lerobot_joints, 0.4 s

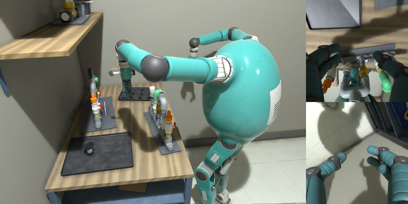R joints 76 73 -69 116 88 -82 42, 405 -250 144, 1 1 -100, 95 31 1, 37, tips 0 -28 145, 12 26 146, -12 26 147. L joints 71 104 -56 111 -73 89 -19, 362 430 266, 0 -2 -100, 69 -72 1, 59, tips 0 39 145, 12 -38 146, -12 -38 147. Torso joints 483. Base. Camera -357 1054 745, 58 -65 -49, -76 -65 -3
{"right_j1.pos": 75.7, "right_j2.pos": 73.3, "right_j3.pos": -69.3, "right_j4.pos": 116.4, "right_j5.pos": 88.4, "right_j6.pos": -82.0, "right_j7.pos": 42.0, "right_grip.pos": 30, "right_thumb_x.pos": 0.0, "right_thumb_y.pos": -28.1, "right_thumb_z.pos": 145.0, "right_index_x.pos": 11.5, "right_index_y.pos": 26.4, "right_index_z.pos": 146.4, "right_middle_x.pos": -11.5, "right_middle_y.pos": 26.4, "right_middle_z.pos": 146.5, "left_j1.pos": 70.7, "left_j2.pos": 104.0, "left_j3.pos": -56.4, "left_j4.pos": 111.2, "left_j5.pos": -72.8, "left_j6.pos": 88.8, "left_j7.pos": -18.9, "left_grip.pos": 47, "left_thumb_x.pos": 0.0, "left_thumb_y.pos": 38.6, "left_thumb_z.pos": 145.1, "left_index_x.pos": 11.5, "left_index_y.pos": -37.5, "left_index_z.pos": 146.3, "left_middle_x.pos": -11.5, "left_middle_y.pos": -37.6, "left_middle_z.pos": 146.6, "t1.pos": 482.9, "forward.pos": 0.0, "left.pos": 0.0, "turn_left.pos": 0.0}

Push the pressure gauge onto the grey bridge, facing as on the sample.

{"right_j1.pos": 75.7, "right_j2.pos": 73.2, "right_j3.pos": -69.3, "right_j4.pos": 116.4, "right_j5.pos": 88.4, "right_j6.pos": -82.0, "right_j7.pos": 42.1, "right_grip.pos": 30, "right_thumb_x.pos": 0.0, "right_thumb_y.pos": -28.2, "right_thumb_z.pos": 145.0, "right_index_x.pos": 11.5, "right_index_y.pos": 26.7, "right_index_z.pos": 146.5, "right_middle_x.pos": -11.5, "right_middle_y.pos": 27.2, "right_middle_z.pos": 146.6, "left_j1.pos": 62.9, "left_j2.pos": 105.1, "left_j3.pos": -60.5, "left_j4.pos": 95.5, "left_j5.pos": -74.0, "left_j6.pos": 82.2, "left_j7.pos": -25.0, "left_grip.pos": 47, "left_thumb_x.pos": 0.0, "left_thumb_y.pos": 38.8, "left_thumb_z.pos": 145.1, "left_index_x.pos": 11.5, "left_index_y.pos": -38.6, "left_index_z.pos": 146.1, "left_middle_x.pos": -11.5, "left_middle_y.pos": -37.9, "left_middle_z.pos": 146.7, "t1.pos": 482.9, "forward.pos": 0.0, "left.pos": 0.0, "turn_left.pos": 0.0}
